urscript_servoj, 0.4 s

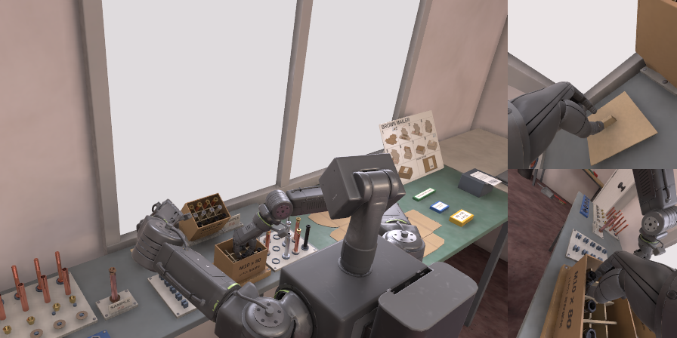R joints 84 45 -91 113 83 -49 1, 473 -49 90, 2 2 -100, 38 93 2, 0, tips 13 34 103, 14 44 104, 5 37 54, -9 35 48, -18 35 43. L joints 98 16 -123 60 70 -42 69, 724 125 64, 10 0 -100, -99 -10 -10, 9, tips 13 -24 105, 13 -54 106, 6 -36 63, -8 -34 56, -18 -33 51. Torso joints 648. Base. Camera -349 621 952, 68 -57 -46, -61 -79 8
servoj([1.4734, 0.7838, -1.5883, 1.9730, 1.4538, -0.8477, 0.0135]) # right
rq_move(255) # right
set_thumb([0.013, 0.034, 0.103]) # right
set_index([0.014, 0.044, 0.104]) # right
set_middle([0.005, 0.037, 0.054]) # right
set_ring([-0.009, 0.035, 0.048]) # right
set_little([-0.018, 0.035, 0.043]) # right
servoj([1.7037, 0.2800, -2.1505, 1.0459, 1.2238, -0.7302, 1.2074]) # left
rq_move(228) # left
set_thumb([0.013, -0.024, 0.105]) # left
set_index([0.013, -0.054, 0.106]) # left
set_middle([0.006, -0.036, 0.063]) # left
set_ring([-0.008, -0.034, 0.056]) # left
set_little([-0.018, -0.033, 0.051]) # left
set_torso([0.648])
set_base([0.000, 0.000, 0.0000])

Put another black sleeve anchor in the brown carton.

servoj([1.4714, 0.7827, -1.5889, 1.9711, 1.4523, -0.8461, 0.0122]) # right
rq_move(227) # right
set_thumb([0.012, 0.025, 0.105]) # right
set_index([0.013, 0.056, 0.105]) # right
set_middle([0.005, 0.037, 0.062]) # right
set_ring([-0.009, 0.035, 0.053]) # right
set_little([-0.018, 0.033, 0.049]) # right
set_index([0.012, -0.054, 0.106]) # left
set_ring([-0.009, -0.034, 0.055]) # left
set_base([0.000, 0.000, 0.0001])
